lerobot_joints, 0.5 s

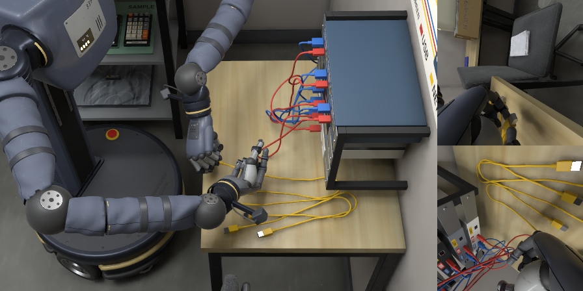R joints 80 45 -97 80 -22 46 -102, 596 -69 144, -4 97 23, 21 23 -95, 15, tips 15 26 124, 15 68 125, 7 44 75, -10 40 66, -21 39 60. L joints 75 17 -94 108 40 -58 0, 488 -84 37, 56 12 -82, -2 99 13, 3, tips 18 -33 106, 18 -59 108, 7 -43 68, -10 -40 60, -21 -39 54. Torso joints 645. Camera 886 -827 1394, -26 49 -84, 90 43 -3
{"right_j1.pos": 79.6, "right_j2.pos": 44.6, "right_j3.pos": -96.7, "right_j4.pos": 79.7, "right_j5.pos": -22.5, "right_j6.pos": 46.0, "right_j7.pos": -102.3, "right_grip.pos": 16, "right_thumb_x.pos": 14.7, "right_thumb_y.pos": 25.5, "right_thumb_z.pos": 124.2, "right_index_x.pos": 15.1, "right_index_y.pos": 67.6, "right_index_z.pos": 125.3, "right_middle_x.pos": 6.5, "right_middle_y.pos": 43.6, "right_middle_z.pos": 74.6, "right_ring_x.pos": -10.0, "right_ring_y.pos": 39.8, "right_ring_z.pos": 65.6, "right_little_x.pos": -21.4, "right_little_y.pos": 38.7, "right_little_z.pos": 60.0, "left_j1.pos": 75.0, "left_j2.pos": 17.4, "left_j3.pos": -93.8, "left_j4.pos": 108.3, "left_j5.pos": 39.7, "left_j6.pos": -58.4, "left_j7.pos": 0.3, "left_grip.pos": 3, "left_thumb_x.pos": 18.2, "left_thumb_y.pos": -33.3, "left_thumb_z.pos": 105.8, "left_index_x.pos": 18.2, "left_index_y.pos": -59.3, "left_index_z.pos": 107.7, "left_middle_x.pos": 6.7, "left_middle_y.pos": -43.3, "left_middle_z.pos": 67.9, "left_ring_x.pos": -9.6, "left_ring_y.pos": -39.8, "left_ring_z.pos": 59.8, "left_little_x.pos": -21.0, "left_little_y.pos": -39.4, "left_little_z.pos": 54.4, "t1.pos": 645.5}

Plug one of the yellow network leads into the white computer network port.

{"right_j1.pos": 78.9, "right_j2.pos": 39.8, "right_j3.pos": -94.7, "right_j4.pos": 71.3, "right_j5.pos": -26.9, "right_j6.pos": 58.1, "right_j7.pos": -116.7, "right_grip.pos": 15, "right_thumb_x.pos": 14.6, "right_thumb_y.pos": 26.2, "right_thumb_z.pos": 124.7, "right_index_x.pos": 14.8, "right_index_y.pos": 68.2, "right_index_z.pos": 125.7, "right_middle_x.pos": 6.6, "right_middle_y.pos": 43.7, "right_middle_z.pos": 74.3, "right_ring_x.pos": -10.1, "right_ring_y.pos": 39.9, "right_ring_z.pos": 66.1, "right_little_x.pos": -21.4, "right_little_y.pos": 38.7, "right_little_z.pos": 59.8, "left_j1.pos": 85.0, "left_j2.pos": 16.9, "left_j3.pos": -99.3, "left_j4.pos": 107.8, "left_j5.pos": 52.7, "left_j6.pos": -57.8, "left_j7.pos": -20.5, "left_grip.pos": 0, "left_thumb_x.pos": 18.1, "left_thumb_y.pos": -36.0, "left_thumb_z.pos": 103.9, "left_index_x.pos": 19.2, "left_index_y.pos": -54.0, "left_index_z.pos": 104.7, "left_middle_x.pos": 6.7, "left_middle_y.pos": -44.3, "left_middle_z.pos": 63.0, "left_ring_x.pos": -9.6, "left_ring_y.pos": -40.8, "left_ring_z.pos": 56.8, "left_little_x.pos": -21.1, "left_little_y.pos": -40.6, "left_little_z.pos": 51.0, "t1.pos": 646.8}
